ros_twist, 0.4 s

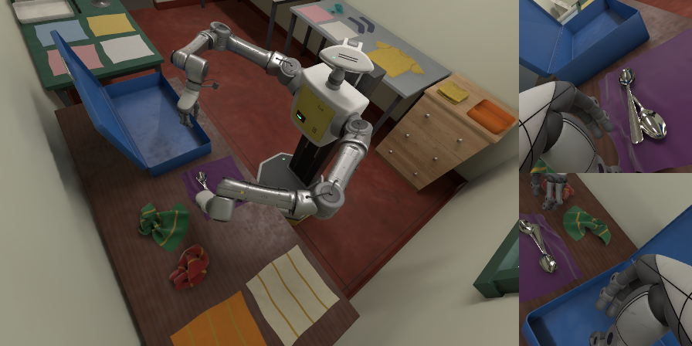R 620 -259 972, -8 -3 -100, 90 42 -9, 26, tips 15 29 134, 26 72 135, 7 72 135, -10 43 72. L 743 104 860, 0 -1 -100, -12 99 -1, 44, tips 14 -21 134, 25 -81 135, 7 -81 135, -11 -43 71. Base. Camera 905 474 1776, -40 -36 -84, -81 58 14

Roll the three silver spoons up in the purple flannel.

right_twist: {linear: {x: 0.000, y: 0.000, z: 0.000}, angular: {x: 0.00, y: 0.00, z: 0.00}}
right_gripper: {position: 0.026}
right_thumb: {thumb_x: 0.000, thumb_y: 0.000, thumb_z: 0.000}
right_index: {index_x: 0.000, index_y: 0.000, index_z: 0.000}
right_middle: {middle_x: 0.000, middle_y: 0.000, middle_z: 0.000}
right_ring: {ring_x: 0.000, ring_y: 0.000, ring_z: 0.000}
left_twist: {linear: {x: 0.006, y: 0.008, z: -0.003}, angular: {x: -0.01, y: 0.00, z: -0.14}}
left_gripper: {position: 0.044}
left_thumb: {thumb_x: 0.000, thumb_y: 0.000, thumb_z: 0.000}
left_index: {index_x: 0.000, index_y: 0.000, index_z: 0.000}
left_middle: {middle_x: 0.000, middle_y: 0.000, middle_z: 0.000}
left_ring: {ring_x: 0.000, ring_y: 0.000, ring_z: 0.000}
cmd_vel: {linear: {x: 0.000, y: 0.000}, angular: {z: 0.000}}
